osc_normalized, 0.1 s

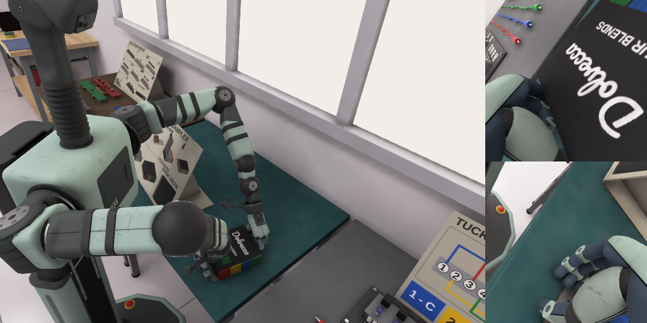R 336 9 877, 10 -13 -99, -59 79 -17, 27, tips 13 20 104, 18 59 105, 3 59 105, -11 61 103. L 473 139 865, -6 -5 -100, -61 79 0, 9, tips 15 -24 90, 14 -55 92, 5 -36 62, -8 -34 56. Base. Camera 486 -536 1689, -8 81 -59, 99 14 6

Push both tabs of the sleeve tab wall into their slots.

[-0.005, -0.003, 0.004, 0.000, 0.000, 0.000, 0.33, 0.000, 0.000, 0.000, 0.000, 0.000, 0.000, 0.000, 0.000, 0.000, -0.002, 0.002, 0.007, 0.000, 0.000, 0.000, 0.000, 0.000, 0.000, 0.76, 0.000, 0.000, 0.000, 0.000, 0.000, 0.000, 0.000, 0.000, 0.000, 0.000, 0.000, 0.000, 0.000, 0.000, 0.000]
